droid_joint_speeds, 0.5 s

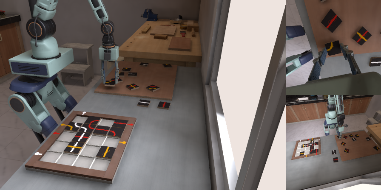R joints 1 23 9 135 -9 23 -82, 364 43 60, 0 0 -100, 99 14 0, 54. Torso joints 356. Base. Camera 761 -1087 573, -17 88 -45, 98 19 2

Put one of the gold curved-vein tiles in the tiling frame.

[0.48, -0.13, -0.13, -0.02, 0.20, 0.14, -0.15, 0.66, 0.000, 0.000, 0.000, 0.000]
